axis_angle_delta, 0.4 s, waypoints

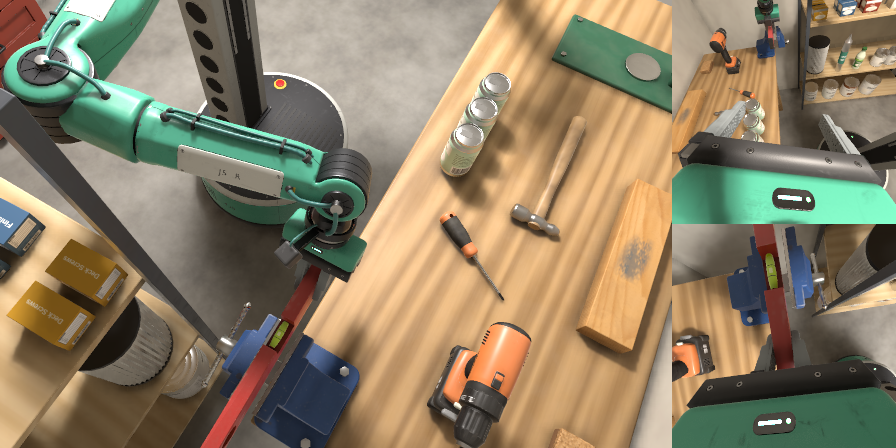R 543 -639 188, 2 -41 -91, -100 -1 -2, 22. L 494 7 366, 0 -85 -53, -95 16 -25, 110. Camera 655 -834 937, -16 37 -91, 87 49 5

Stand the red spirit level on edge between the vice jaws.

right position: -0.1 -2.1 -5.4; rotation: -0.99 0.11 -0.08 1.7; gripper: 0.0
left position: 0.0 0.1 0.0
